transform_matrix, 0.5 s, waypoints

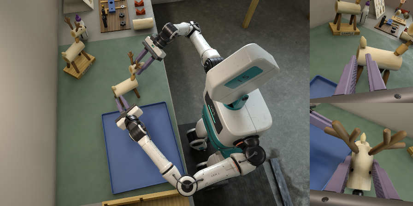R 446 -331 229, 75 28 -60, 34 -94 -1, 43. L 561 -203 173, 20 -91 -37, -85 -35 39, 19. Base. Camera 510 427 1324, -9 -44 -89, -97 23 -1
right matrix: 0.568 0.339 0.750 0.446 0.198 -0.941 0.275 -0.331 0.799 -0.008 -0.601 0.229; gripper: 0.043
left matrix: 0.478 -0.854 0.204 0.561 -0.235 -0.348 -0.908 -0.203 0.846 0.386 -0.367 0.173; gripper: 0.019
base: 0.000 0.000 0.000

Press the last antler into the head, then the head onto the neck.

right matrix: 0.569 0.331 0.752 0.448 0.193 -0.944 0.269 -0.330 0.799 -0.008 -0.601 0.222; gripper: 0.033
